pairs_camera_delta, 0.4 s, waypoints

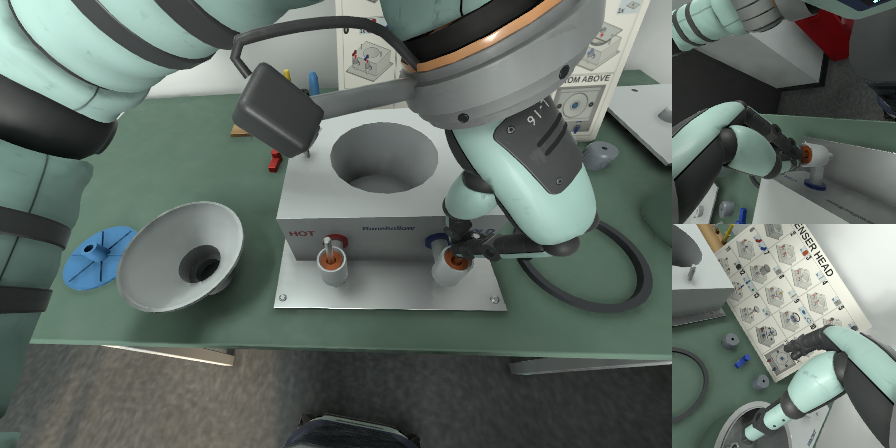R 354 -115 127, 7 56 83, -29 -78 55, 81, tips 13 -10 103, 18 89 104, 3 90 105. L 102 14 188, 6 38 92, -80 -54 27, 0, tips 12 -35 104, 20 -39 104, 5 -42 105. Base. Camera 286, -7 -56 -83

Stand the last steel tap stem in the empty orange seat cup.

R: rotation rx=+0.0 ry=+0.1 rz=+0.0 thumb thumb_x=+0 thumb_y=+0 thumb_z=+0 index index_x=+0 index_y=+0 index_z=+0 middle middle_x=+0 middle_y=+0 middle_z=+0 | L: position x=+0 y=+0 z=+0 grip=+25 thumb thumb_x=+0 thumb_y=+14 thumb_z=+0 index index_x=+1 index_y=-20 index_z=+1 middle middle_x=+0 middle_y=-17 middle_z=+0 | base forward=+0 left=+0 turn_left=+0.0
